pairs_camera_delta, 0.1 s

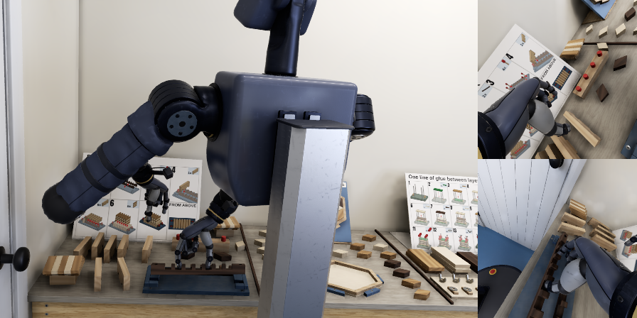R -126 292 1204, -3 100 0, -99 -3 -12, 41, tips 15 8 125, 15 84 125, 6 45 63, -10 42 56, -22 42 51. L -262 175 1382, -9 97 22, -39 17 -90, 47, tips 15 -5 124, 15 -89 125, 6 -43 74, -10 -40 66, -21 -39 60. Base. Camera 1491, 9 -97 -22

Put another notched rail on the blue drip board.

R: position x=-1 y=+4 z=+0 rotation rx=-0.5 ry=+0.0 rz=+0.0 grip=-15 thumb thumb_x=+1 thumb_y=+19 thumb_z=-1 index index_x=+1 index_y=-18 index_z=-2 middle middle_x=+0 middle_y=+0 middle_z=+0 ring ring_x=+0 ring_y=+0 ring_z=+0 little little_x=+0 little_y=+0 little_z=+0 | L: position x=+0 y=+0 z=+0 rotation rx=-0.1 ry=+0.1 rz=+0.1 grip=+1 thumb thumb_x=+0 thumb_y=+0 thumb_z=+0 index index_x=+0 index_y=+0 index_z=+0 middle middle_x=+0 middle_y=+0 middle_z=+0 ring ring_x=+0 ring_y=+0 ring_z=+0 little little_x=+0 little_y=+0 little_z=+0 | base forward=+0 left=+0 turn_left=+0.0
